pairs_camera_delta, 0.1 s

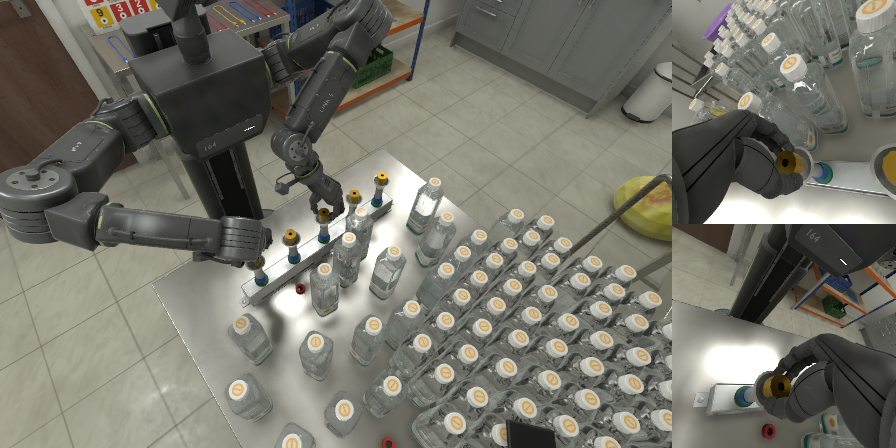R -183 74 739, -1 68 73, -10 -73 68, 23, tips 13 21 105, 20 56 106, 5 56 106, -8 33 55, -18 33 50. L -30 -26 814, -16 53 83, -96 -29 0, 23, tips 12 -21 105, 20 -56 106, 5 -58 106, -8 -34 55, -18 -33 50. Base. Camera 823, 3 -57 -82

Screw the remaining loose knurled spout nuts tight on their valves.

R: position x=+0 y=+0 z=+0 rotation rx=-0.1 ry=+3.6 rz=+5.2 grip=-17 thumb thumb_x=+0 thumb_y=+9 thumb_z=-2 index index_x=-1 index_y=-8 index_z=-2 middle middle_x=+0 middle_y=-4 middle_z=-2 ring ring_x=+0 ring_y=+0 ring_z=-3 little little_x=+0 little_y=+0 little_z=-1 | L: position x=+0 y=+0 z=+0 rotation rx=-0.1 ry=+3.3 rz=+4.7 grip=-17 thumb thumb_x=+1 thumb_y=-11 thumb_z=-3 index index_x=-1 index_y=+5 index_z=-2 middle middle_x=+0 middle_y=+6 middle_z=-2 ring ring_x=+0 ring_y=+0 ring_z=-3 little little_x=+0 little_y=+0 little_z=-1 | base forward=+0 left=+0 turn_left=+0.0
